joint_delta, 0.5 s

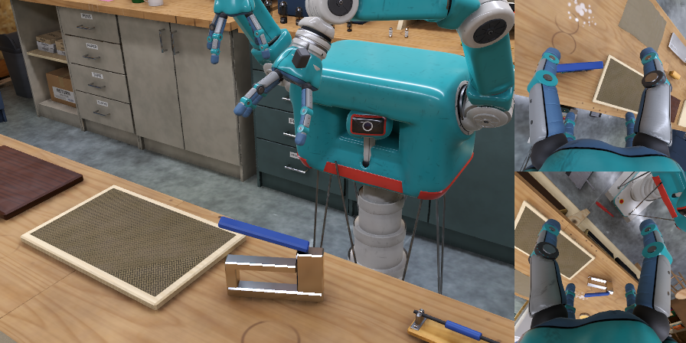R joints 154 52 -110 76 146 -105 -41, 389 -154 339, 0 0 -100, 0 100 0, 126, tips 0 -73 123, 72 0 123, 0 72 123, -72 0 123. L joints 145 39 -121 62 -44 61 22, 611 91 306, 56 -19 -81, 77 -24 59, 126, tips 0 73 123, 73 0 123, 0 -73 123, -73 0 123. Torso joints 321. Camera 1341 632 696, -69 -55 -46, -60 80 -5

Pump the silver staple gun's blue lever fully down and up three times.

done
